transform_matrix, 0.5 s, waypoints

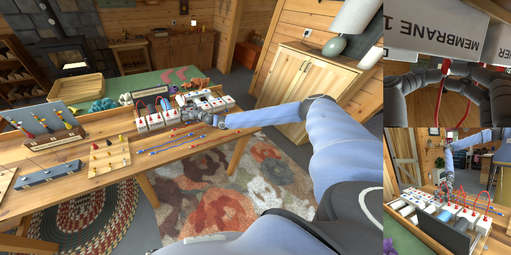R 956 -194 106, 87 45 -20, -48 87 -12, 6, tips 0 -19 159, 15 13 160, -15 5 160. Base. Head -16 46. Camera 111 -10 762, 68 -20 -71, -28 -96 0
matrix: -0.117 -0.475 0.872 0.956 -0.202 0.871 0.448 -0.194 -0.972 -0.123 -0.198 0.106; gripper: 0.006; thumb: 0.000 -0.019 0.159; index: 0.015 0.013 0.160; middle: -0.015 0.005 0.160
base: 0.000 0.000 0.000
head: -0.279 0.801

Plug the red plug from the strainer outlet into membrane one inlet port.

matrix: -0.159 -0.467 0.870 0.955 -0.150 0.882 0.446 -0.193 -0.976 -0.059 -0.210 0.088; gripper: 0.000; thumb: 0.000 -0.013 0.156; index: 0.015 0.011 0.159; middle: -0.015 0.004 0.159
